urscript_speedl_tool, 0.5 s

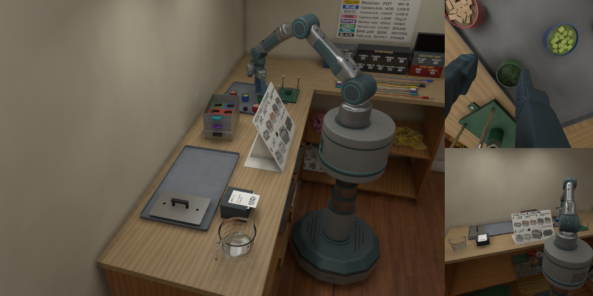R 188 1036 2070, 0 100 -1, -36 1 93, 58. Base. Camera 1116, -2 58 82, 100 3 0

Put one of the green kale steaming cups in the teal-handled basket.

speedl(in_tool([-0.025, 0.024, 0.018, 0.01, 0.00, 0.09]), a=5)
rq_move(91)
set_base([0.000, 0.000, 0.000])
